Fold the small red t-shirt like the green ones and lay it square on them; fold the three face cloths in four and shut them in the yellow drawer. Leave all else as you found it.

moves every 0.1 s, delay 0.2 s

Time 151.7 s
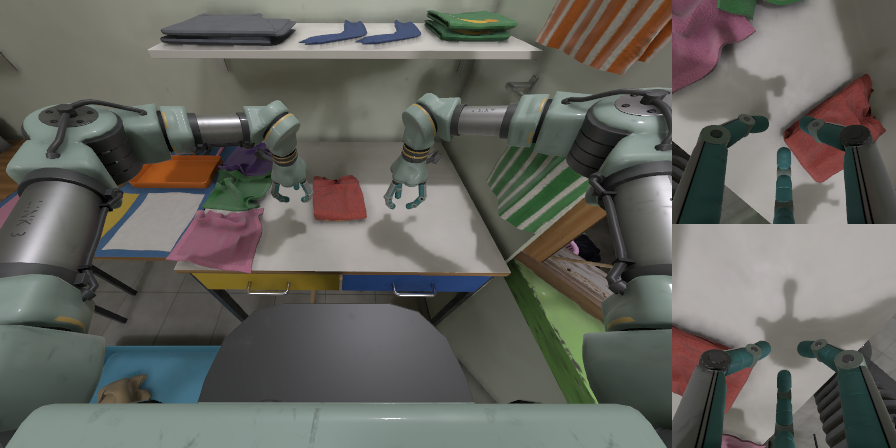C550 R545613367500600500501500400036t500474647i522513647m478513647e592536317 L469612374500598521499479598041t500528647i525486646m475486647e414541320 E500550

R484502508503500500500t500488500i511506500m489506500 L494498491499502500500
R473505513505499500500t500480500i518510500m482510500 L490497487498503501500
R467506517506499500500t500481500i517509500m483509500 L488497484498504501500
R463507519507498500500m489506500 L486496482498505501500
R462507520507499500500 L486496481498505500500
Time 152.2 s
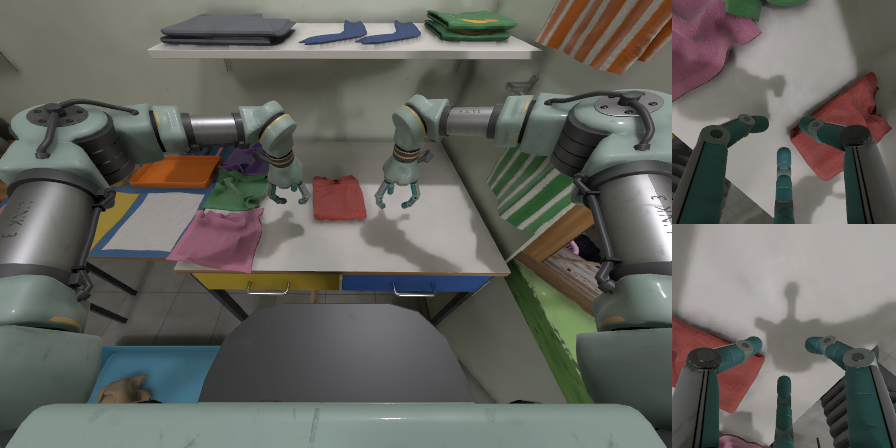C550 R539614371500600504502504400063t500460647i534520647m466520647e588537319 L467612371500598520502480598041t500528647i525486646m475486647e411541319 E500550

R462507521508498500500 L486496482498505501500
R462508520507499500500 L487496482498505501500
R463508520508498500500 L487496482498505501500
R463508520508498500500 L487496481498505501500
R465508520508498500500 L486496479498505501500
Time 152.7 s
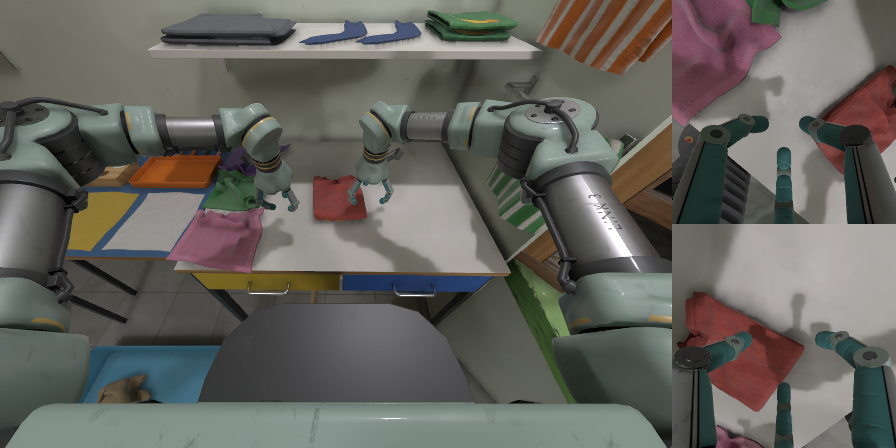C550 R522618381500599515504515401081t500451647i542524647m458524647e573541324 L461611363500599517510483598041t500528647i525486646m475486647e404539315 E500550

R467509519507499500500 L485496477498506501500
R472513518506500500500 L484495472497508501500
R476516516504500500500 L483494468496510501500
R482516514503500500500 L484493467496511502500
R486514511 L487493470497510502500
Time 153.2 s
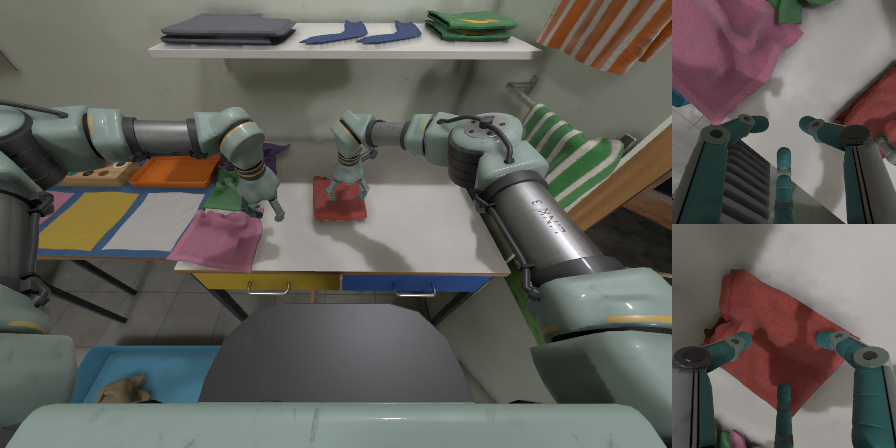C550 R507623391500597525506525403081t500451647i542524647m458524647e556547327 L454610353500599513520487597041t500528647i525486646m475486647e396537310 E500550

R491510508502500501500 L490495477497508501500
R494508505 L494496483498505501500
R498503502502500500500 L497497491
R500501500
hold
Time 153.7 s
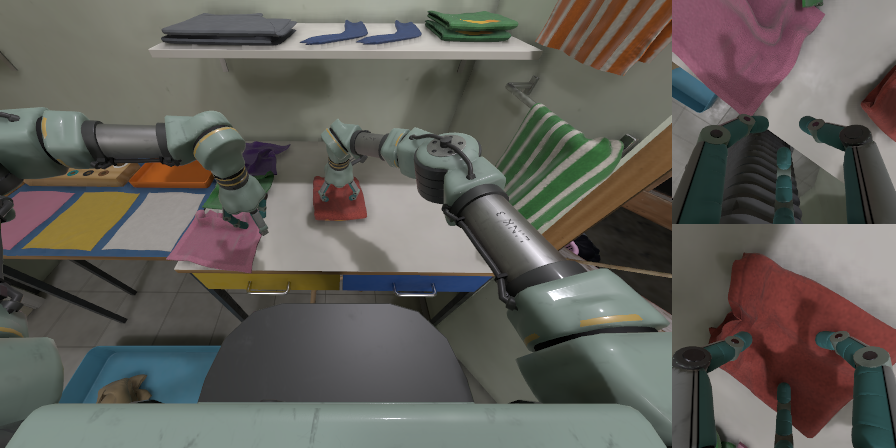C550 R501629396500596527506527404081t500451647i542524647m458524647e545555326 L449608342500600509533491594041t500528647i525486646m475486647e388535304 E500550

L501499499
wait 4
R502498498 L502499499
hold
hold
L501498499
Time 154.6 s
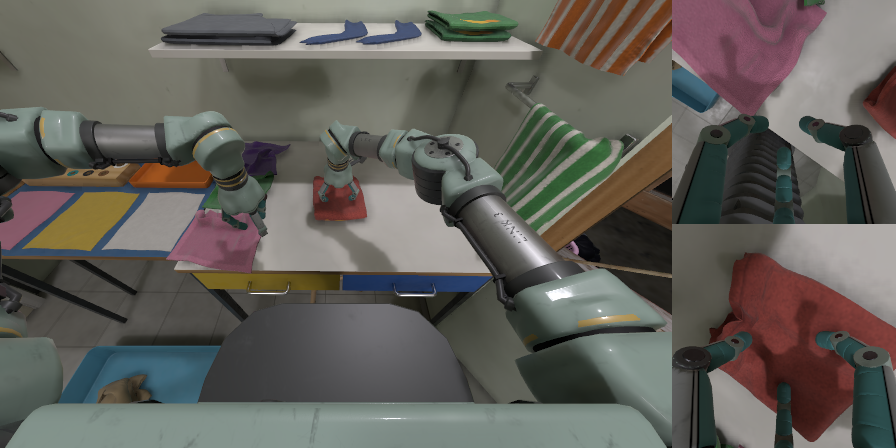C550 R501630396500596528506528404081t500451647i542524647m458524647e544555326 L449608342500600509533492594041t500528647i525486646m475486647e388534304 E500550

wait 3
R501500498
R501501498
R501504498
R501505498
R501505498
R501504498
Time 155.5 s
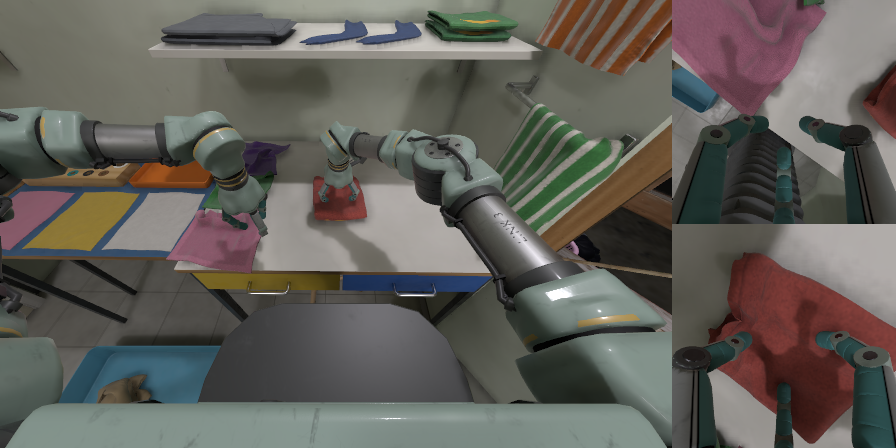C550 R501630396500596528506528404081t500451647i542524647m458524647e544556326 L449608342500600509533492594041t500528647i525486646m475486647e388534304 E500550

R501503498i500501500
R501503498
hold
Ri499501500m499501500
hold
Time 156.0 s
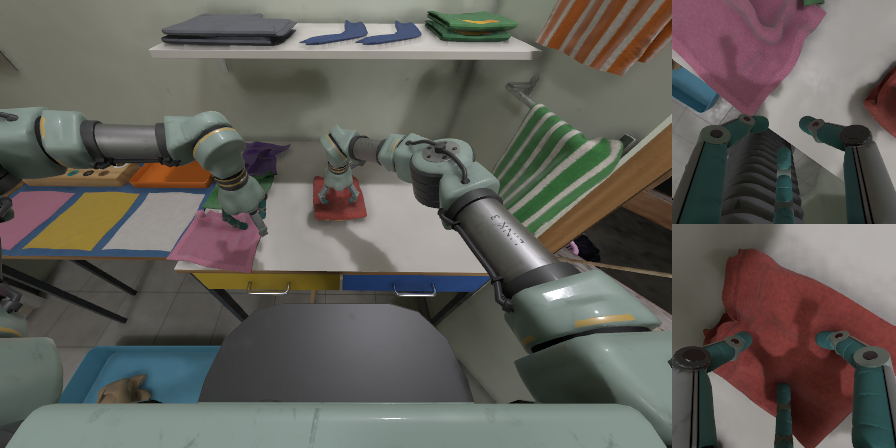C550 R501632396500596528506528404081t500451647i543524647m458524647e544557326 L449608342500600509533492594041t500528647i525486646m475486647e388534304 E500550

R502501498500500500500m499502500
hold
Ri499502500
hold
R501503498
R501504498m500502501
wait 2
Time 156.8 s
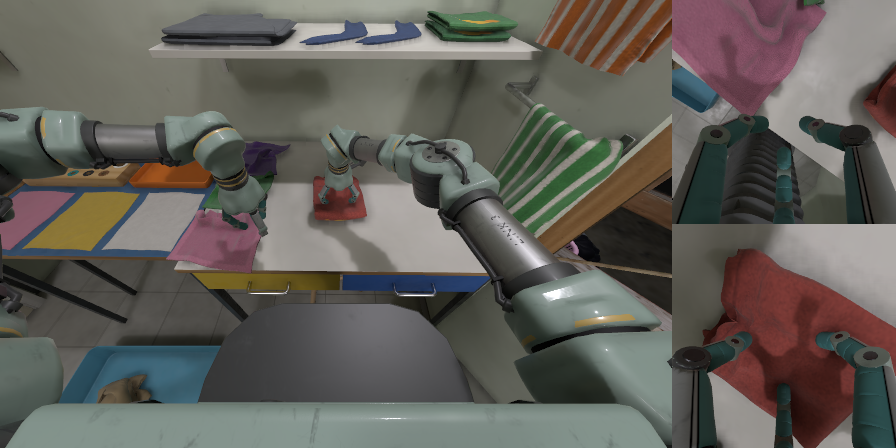C550 R501633396500596528506527404081t500451647i542524646m457524646e544557326 L449608342500600509533492594041t500528647i525486646m475486647e388535304 E500550

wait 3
Ri500502500
Rm500503501
hold
R501503494
R501502488
R501501480
R502501473
R502501469500501500500m499505501
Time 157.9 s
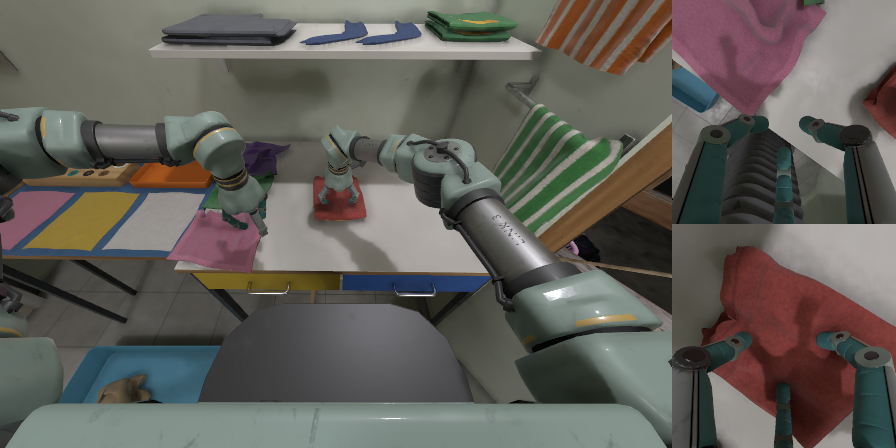C550 R501633395500596528506528404081t500451647i542524646m459522647e545557327 L449608342500600509533492594041t500528647i525486646m475486647e388535304 E500550

R502501467i500501501
R501501468500501500500m498506501
R500502468500501500500m498506500
R501502468
R501502468499501500500
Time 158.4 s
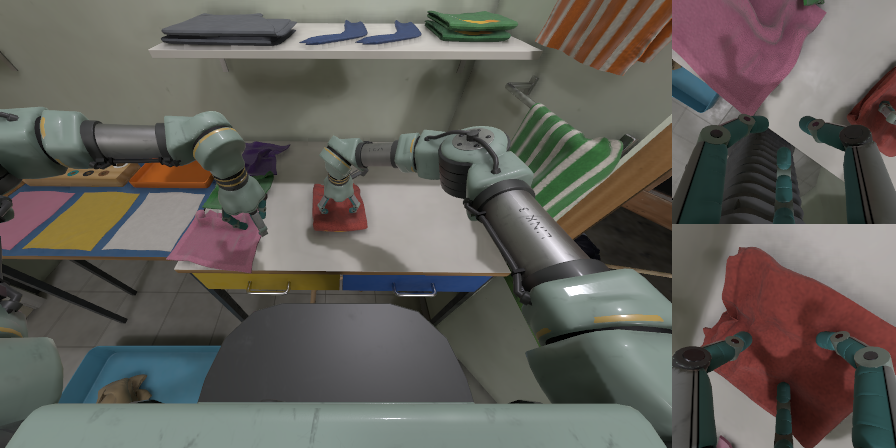C550 R501632383500596528505528404081t500451647i542524647m458523647e555552327 L449608342500600509533492594041t500528647i525486646m475486647e388534304 E500550

R501502468499501500500i500502500
R501502468499502500500i500503500m499505500
R501502468e507495499
R501502468e503496500
R501502469500501500500e504496499
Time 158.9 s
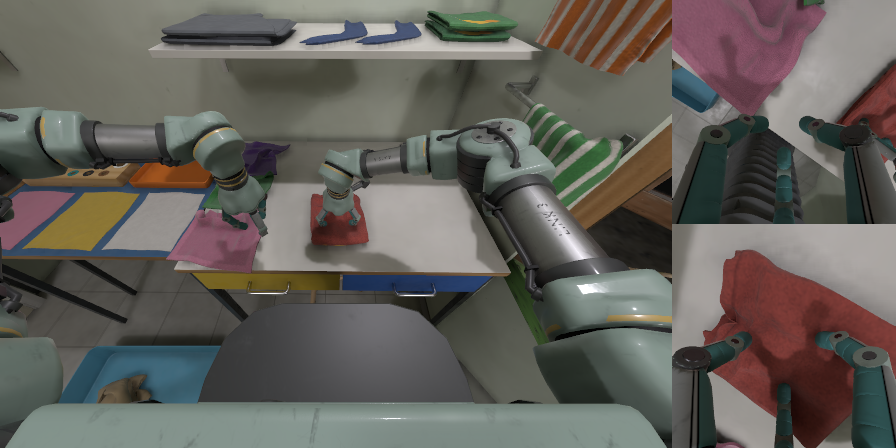C550 R501632370499596528503528404081t500451647i542524647m458525647e561549327 L448608342500600509533492594041t500528647i525486646m475486647e388535304 E500550

R501502469m499504500
R501502468i501503500
R502501468499501500500
R501502468
R501502469499502500500
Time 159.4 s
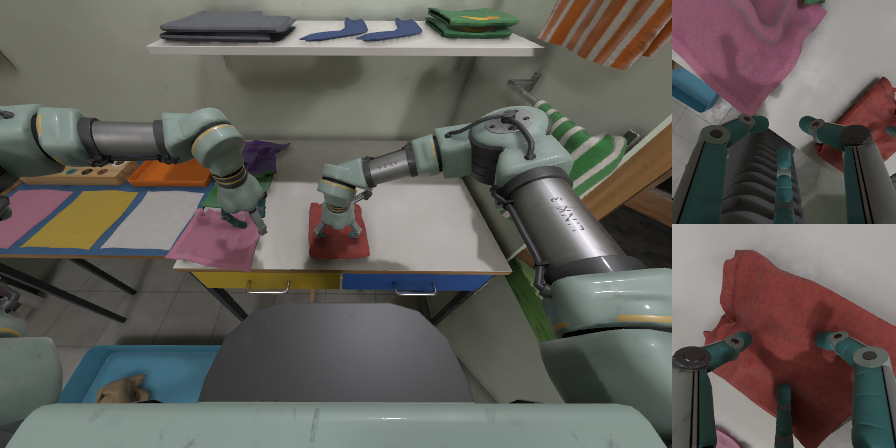C550 R501631357499596528501528404081t500451647i541524647m458525646e564544327 L449606342500600509533492594041t500528647i525486646m475486647e388534304 E500550

R501502471m499503500
R501502474
R501501479i501503500
R501501484
Rm500502501
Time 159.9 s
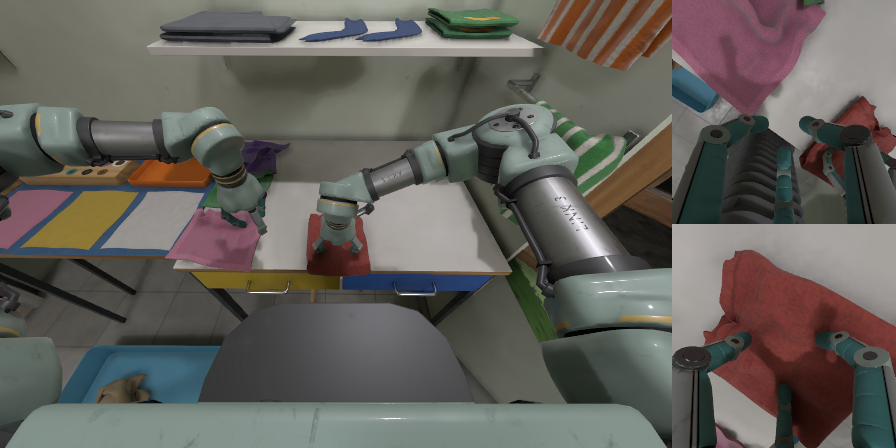C550 R500631345499596528500528404082t500451647i542524647m457525646e564544326 L448606342500600509533492594041t500528647i525486646m475486647e388534304 E500550

R502502494
hold
Ri502503501
hold
hold
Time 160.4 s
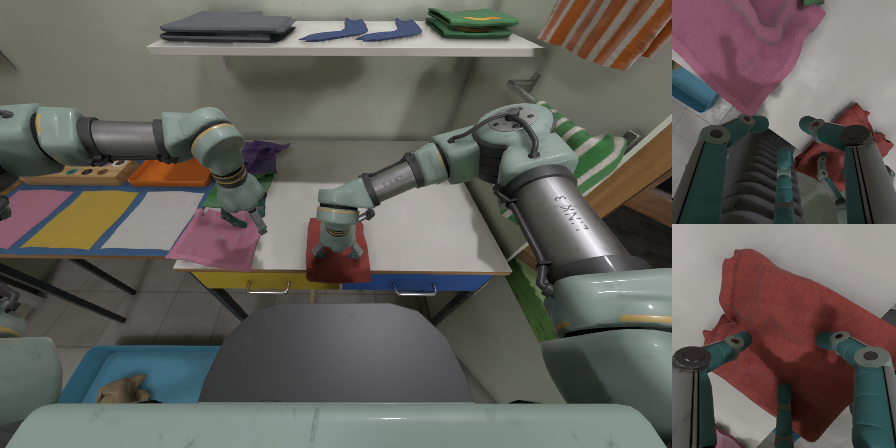C550 R500631341499596528500528404082t500451647i542524647m458524647e564544326 L449606342500600509533492594041t500528647i525486646m475486647e388534304 E500550

hold
hold
Ri502504500
hold
hold
Rm500502500
hold
hold
hold
hold
hold
hold
Rm500503500
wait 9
Rm501503500
hold
hold
hold
Ri501503500
hold
hold
Rm500502501
hold
Ri502504500
hold
hold
Rm500502500
Ri501503500
hold
hold
hold
hold
Ri501503501
hold
hold
hold
hold
R502500499t500501500i500502500
R502492499t500509500i492496500m508496500
R505482501499501500500t500512500i490494500m510494500
R512473503497501500500t500512500i490494500m510494500
R521469506497501500500t500512500i490493500m510494500
R531473507497501500500t500504499i496497499m504497499
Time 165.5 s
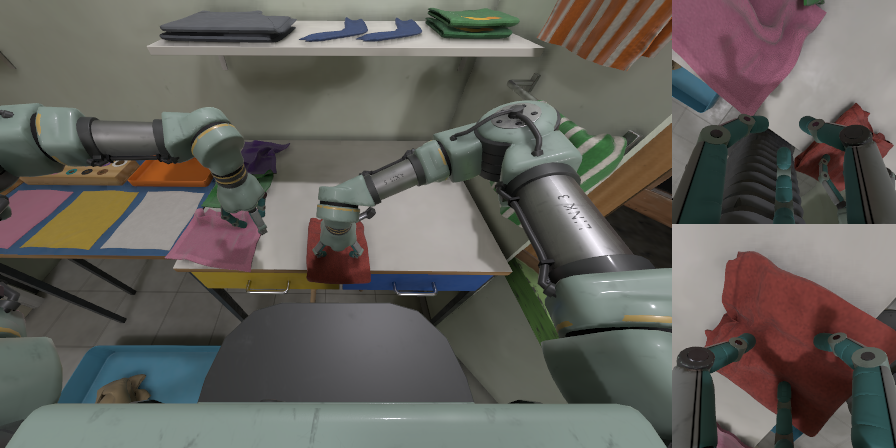C550 R501629341500596527499527404070t500458647i537522647m463522647e565542326 L449606342500600509533492594041t500528647i525486646m475486647e388534304 E500550

R539479508497501500500t500511497i487492496m513492496
R545484509497501501500t500501500i498499500m502499500
R547486509497502501500t500509498i490494497m510494497
R548487509t500498502i502501502m498501502
R548487509497502500500t500505498i493496498m507496498
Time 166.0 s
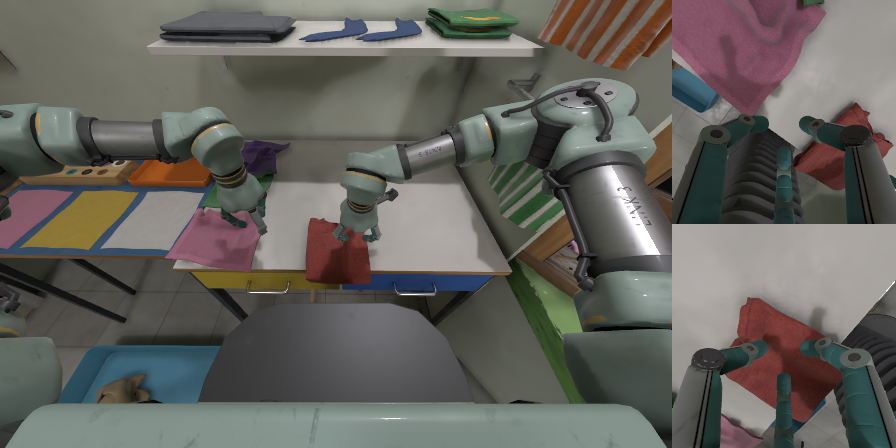C550 R515618344500598522498522402040t500472645i524514645m476514645e580535322 L449606342500600509533492594041t500528647i525486646m475486647e388534304 E500550

R548487510t500496501i504502502m496502502
R548487510497502500500i503502501e534492480
R548487509497502500500
R547487509
R542488508498502500500
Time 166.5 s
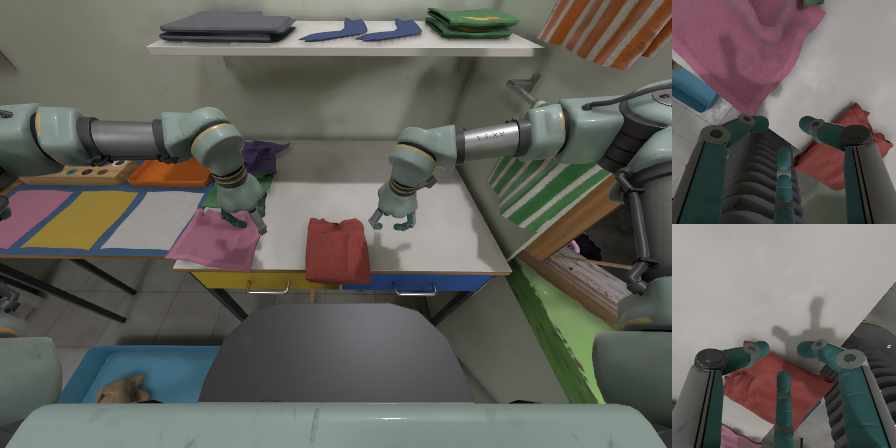C550 R536613349500598518495518402039t500471646i524513646m476513646e598532313 L448606342500600509533492594041t500528647i525486646m475486647e388534304 E500550

R536490507
R527492505498501500500
R519494504
R510496502
R504498500
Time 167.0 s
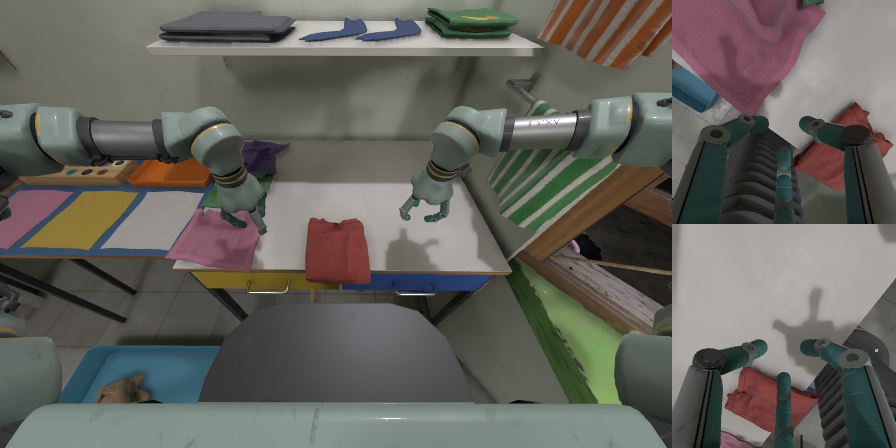C550 R554608353499599515492515401044t500470646i526515646m474515647e610529305 L448606342500600509533492594041t500528647i525486646m475486647e387534304 E500550

hold
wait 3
R499499499
R498499500
hold
hold
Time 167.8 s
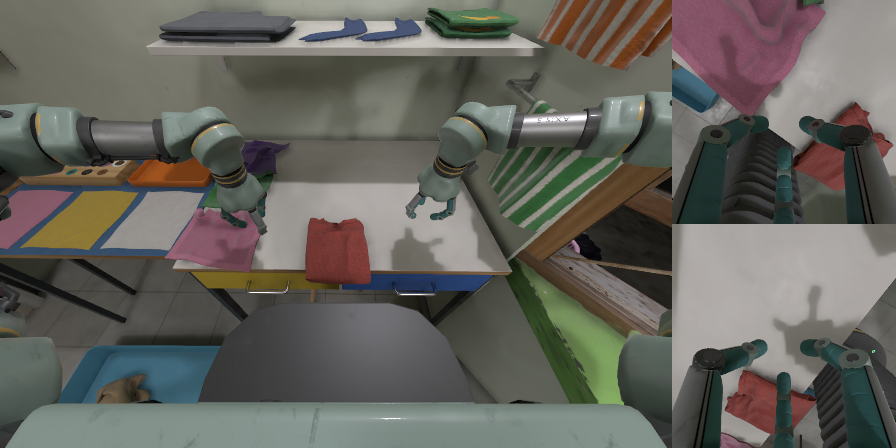C550 R557607354500599514492514401044t500470646i526515646m474515647e611529304 L448606342500600509533492594041t500528647i525486646m475486647e388534304 E500550

hold
B499500500
B493496502
B481489505
B467481509
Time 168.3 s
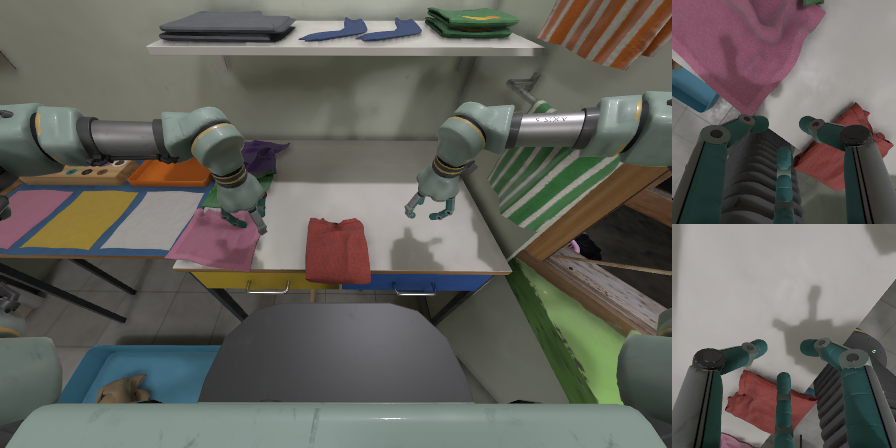C550 R557607354500599514492514401044t500470646i526515646m474515647e611529304 L448606342500600509533492594041t500528647i525486646m475486647e388534304 E500550

B456475512
L503495494501501500500 B450471513
B450471513
B456474512
B465480509
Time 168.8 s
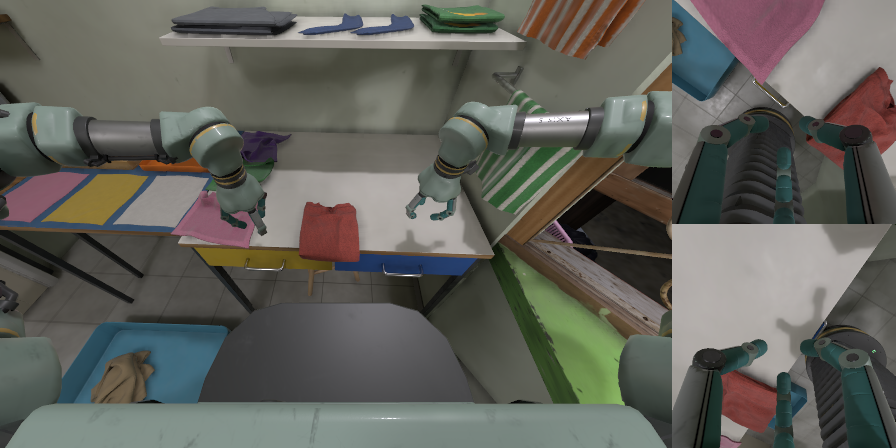C550 R557607353500599514492514401044t500470646i526515646m474515647e612529303 L449606341500600509533491594041t500528647i525486646m475486647e388533303 E500550

B477487506
hold
hold
hold
hold
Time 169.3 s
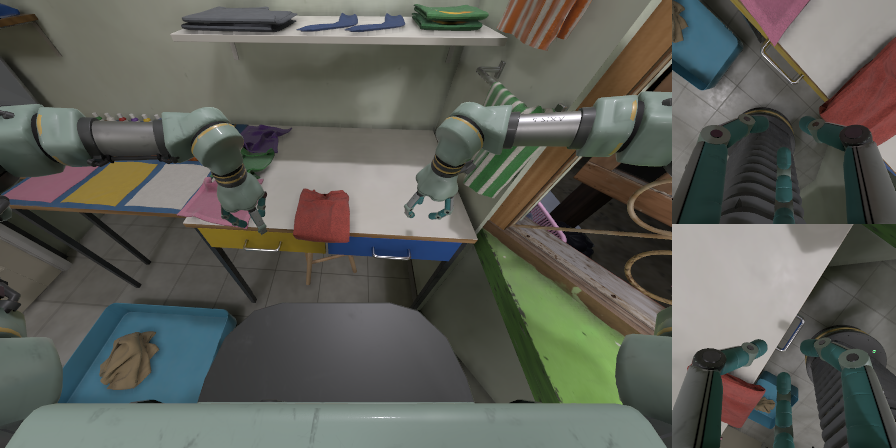C550 R556607355499599514493514401044t500470646i526515646m474515647e609530307 L448606343500600509534491594041t500528647i525486646m475486647e386534306 E500550

hold
L502496495
hold
hold
hold
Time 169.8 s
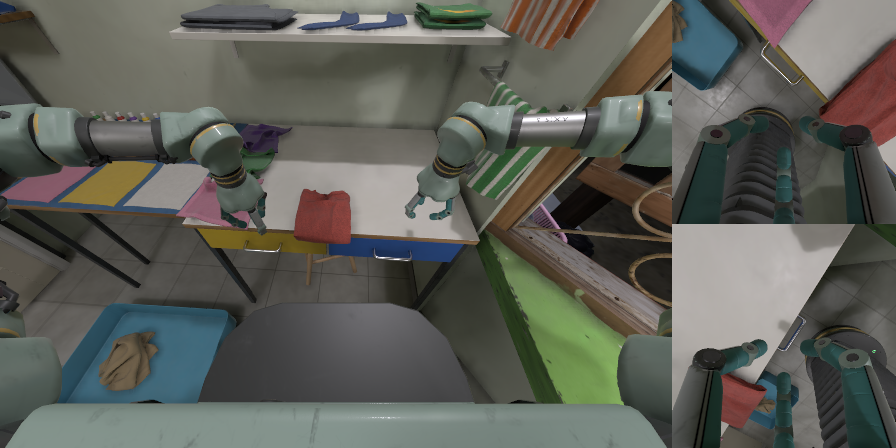C550 R557607354500599514492514401044t500470646i526515646m474515647e611529305 L448606342500600509534491594041t500528647i525486646m475486647e387534304 E500550

hold
hold
Lt500501500m499500500
L502498498501504501500t500509500i508495501m492495500
L505498498501508501500t500518500i515491501m485491500
